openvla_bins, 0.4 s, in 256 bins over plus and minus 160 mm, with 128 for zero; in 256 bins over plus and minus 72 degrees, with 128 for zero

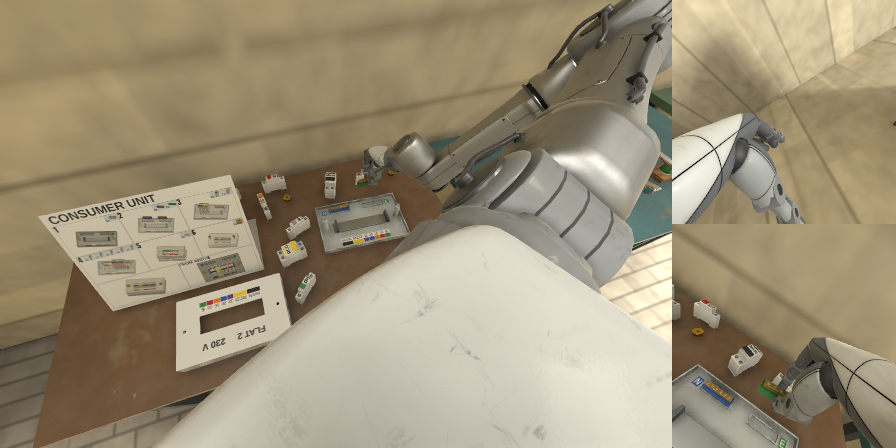R 100 -138 809, -9 50 86, -31 -83 45, 2, tips 16 38 134, 17 63 136, 7 49 68, -11 47 60. L -616 216 -30, -19 -87 45, 98 -20 4, 104, tips 9 10 133, 25 -112 135, 6 -113 135, -11 -113 131. Base. Head -43 58. Camera 758, 0 -53 -85

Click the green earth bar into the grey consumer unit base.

145 143 150 130 136 133 0 129 136 124 129 121 124 128 128 128 128 128 128 128 128 128 128 128 128 255 128 128 128 128 128 128 128 128 128 128 128 128 128 128 128 128 128
